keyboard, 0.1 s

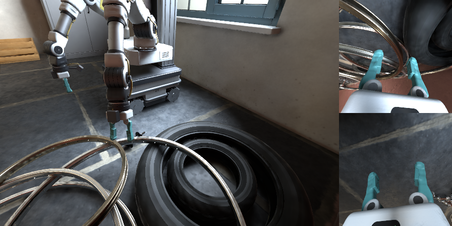R -527 373 757, 0 100 0, 60 0 -80, 72. L -148 368 388, 5 93 -37, 96 -15 -23, 48. Camera 598, 2 56 83, 100 -4 0

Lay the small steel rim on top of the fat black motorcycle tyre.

L> d2 f1 s13 k2 q3 j1 x9
